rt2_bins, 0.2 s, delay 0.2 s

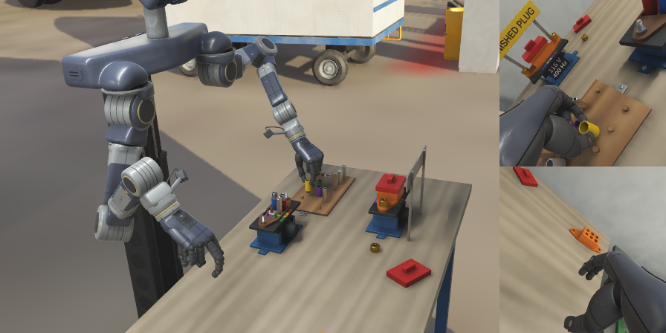R 383 -392 1007, 0 0 -100, 100 1 0, 69, tips 15 5 125, 24 88 126, 6 89 126, -10 40 66, -21 39 60. L 358 267 919, 0 0 -100, -93 37 0, 7, tips 15 -31 124, 15 -63 125, 7 -43 69, -10 -40 61, -21 -40 55. Base. Camera 992 -1176 1668, -47 79 -40, 87 48 -7

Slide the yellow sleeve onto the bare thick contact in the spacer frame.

0 128 128 128 128 128 128 71 128 128 128 128 128 128 128 128 128 128 128 128 128 128 128 132 95 146 128 128 139 255 128 128 128 128 129 129 128 128 126 128 128 127 128 127 127 128 128 128
